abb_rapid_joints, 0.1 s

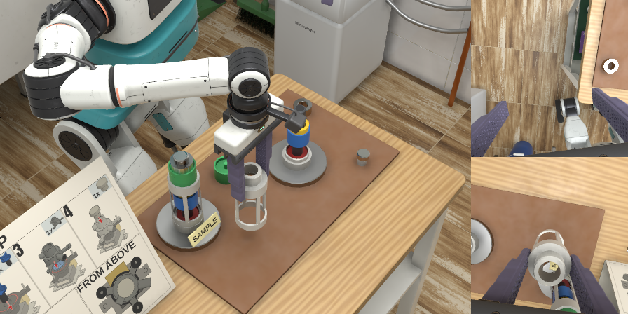R joints 126 52 -117 87 -69 93 -138, 490 -335 190, 0 0 -100, -20 -98 0, 59. L joints 121 45 -95 99 114 -103 55, 430 220 242, 0 0 -100, 0 -100 0, 128. Torso joints 302. Base. Camera 864 -1067 1191, -32 58 -75, 89 46 -2
T_ROB_R: MoveAbsJ [126.2,51.5,-117.0,86.9,-68.6,93.4,-137.6], vmax, fine, tool0;
T_ROB_R: g_MoveTo 59.1;
T_ROB_L: MoveAbsJ [121.0,45.5,-95.3,99.0,114.3,-103.1,55.4], vmax, fine, tool0;
T_ROB_L: g_MoveTo 128.0;
Set_torso [302.4];
Set_base [0.0,0.0,0.0];

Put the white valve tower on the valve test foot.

T_ROB_R: MoveAbsJ [127.5,46.2,-113.1,84.1,-65.3,98.0,-142.0], vmax, fine, tool0;
T_ROB_R: g_MoveTo 49.2;
Set_base [-0.2,0.0,0.0];
